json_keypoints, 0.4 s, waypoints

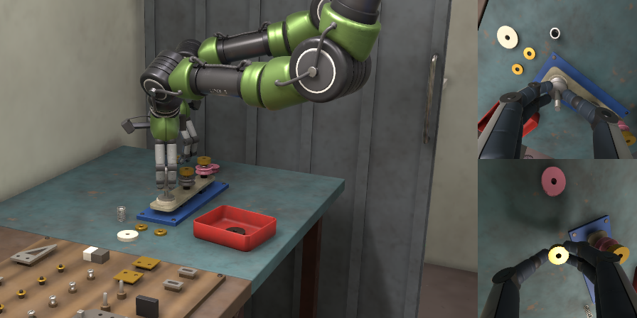R 648 -147 58, -16 5 -99, -95 28 17, 19, tips 0 -19 144, 12 17 144, -12 18 145. L 569 62 81, 0 0 -100, 52 -86 0, 15, tips 0 16 145, 12 -15 147, -12 -16 147. Base. Camera -99 1277 560, 37 -88 -30, -92 -39 2
{"right": {"points": [668.2, -152.5, 176.3, 666.9, -152.1, 54.7, 630.1, -141.3, 61.4], "thumb": [0.0, -18.8, 143.8], "index": [11.5, 16.9, 144.3], "middle": [-11.5, 17.6, 144.9]}, "left": {"points": [569.1, 62.2, 201.4, 577.9, 47.5, 81.4, 559.8, 77.3, 81.5], "thumb": [0.0, 16.2, 145.1], "index": [11.5, -15.3, 147.2], "middle": [-11.5, -16.2, 147.1]}, "base": [0.0, 0.0, 0.000]}

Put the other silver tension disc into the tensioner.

{"right": {"points": [668.4, -152.5, 176.4, 660.0, -150.0, 56.1, 637.4, -143.4, 60.2], "thumb": [0.0, 8.2, 130.4], "index": [11.5, -4.1, 135.3], "middle": [-11.5, -5.8, 134.4]}, "left": {"points": [568.9, 62.4, 184.6, 574.3, 53.9, 64.6, 563.9, 71.0, 64.6], "thumb": [0.0, 17.8, 143.5], "index": [11.5, -17.8, 145.2], "middle": [-11.5, -18.2, 145.1]}, "base": [0.1, 0.1, 0.000]}
